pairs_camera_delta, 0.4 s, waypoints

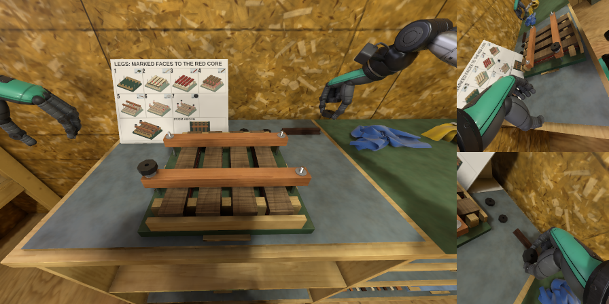R 319 -127 483, 1 78 63, -32 -59 74, 18, tips 16 24 124, 16 69 125, 7 44 63, -10 42 56, -22 41 51. L -390 -36 334, 0 78 63, -90 28 -34, 55, tips 15 -12 124, 21 -82 126, 4 -81 125, -13 -82 122, -28 -84 109. Base. Head 0 26. Camera 740, 0 -78 -63

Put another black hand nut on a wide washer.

R: position x=-95 y=+11 z=-28 rotation rx=-0.2 ry=+2.3 rz=+1.7 grip=-15 thumb thumb_x=+1 thumb_y=+14 thumb_z=-3 index index_x=+1 index_y=-13 index_z=-3 middle middle_x=+0 middle_y=+0 middle_z=+0 ring ring_x=+0 ring_y=+2 ring_z=-1 little little_x=+1 little_y=-1 little_z=+1 | L: position x=+0 y=+0 z=+0 grip=-1 thumb thumb_x=+0 thumb_y=+0 thumb_z=+0 index index_x=+0 index_y=+0 index_z=+0 middle middle_x=+0 middle_y=-1 middle_z=+0 ring ring_x=+0 ring_y=+0 ring_z=+0 little little_x=+0 little_y=+0 little_z=+0 | base forward=+0 left=+0 turn_left=+0.0
